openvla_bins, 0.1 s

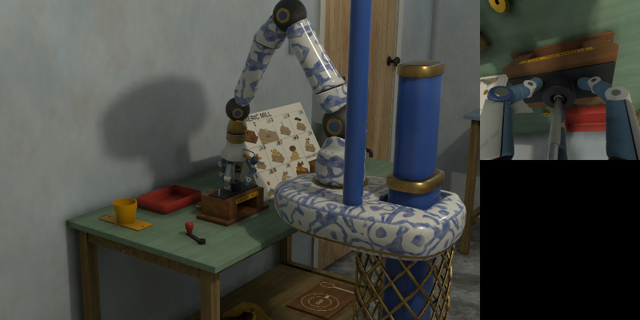R -21 73 2222, -6 90 43, -98 2 -18, 64, tips 0 -40 147, 35 20 146, -34 20 147. Base. Camera 750, 0 -97 -26

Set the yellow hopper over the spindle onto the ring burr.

128 121 126 128 128 128 115 128 128 128 128 128 128 128 128 128 128 128 128
